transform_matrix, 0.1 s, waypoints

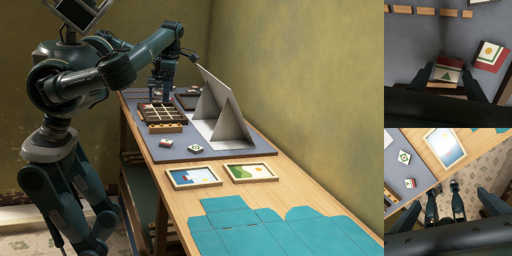R 398 -124 1175, 0 0 -100, 0 -100 0, 110. L 283 590 903, 0 1 -100, 98 19 0, 59. Base. Camera 508 -1411 1590, -1 92 -38, 100 5 8
right matrix: 1.000 -0.002 0.001 0.398 -0.002 -1.000 0.001 -0.124 0.001 -0.001 -1.000 1.175; gripper: 0.110
left matrix: -0.189 0.982 0.001 0.283 0.982 0.189 0.005 0.590 0.005 0.002 -1.000 0.903; gripper: 0.059
base: 0.000 0.000 0.000

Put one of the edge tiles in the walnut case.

left matrix: -0.191 0.982 0.000 0.283 0.982 0.191 0.008 0.591 0.007 0.001 -1.000 0.904; gripper: 0.014
